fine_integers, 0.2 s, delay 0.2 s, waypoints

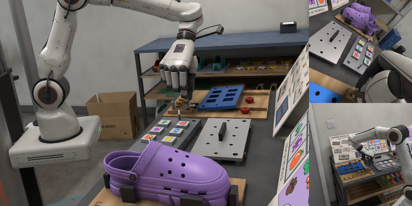R 555 -99 870, 1 0 -100, -49 -87 -1, 0, tips 21 52 176, 23 79 178, 9 62 98, -14 57 88, -30 57 79. Base. Camera 482 -1199 1224, -3 95 -31, 99 0 -11
55546,-9898,87047,-30317,8027,-148,0,2135,5165,17627,2300,7919,17843,905,6183,9808,-1369,5716,8787,-2964,5680,7881,0,0,0

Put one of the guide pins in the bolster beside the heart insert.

55540,-15898,89047,-30892,5394,-129,30,2223,5751,17437,2401,7314,17640,907,6166,9279,-1458,5828,8162,-2972,5847,7399,2,-22,0
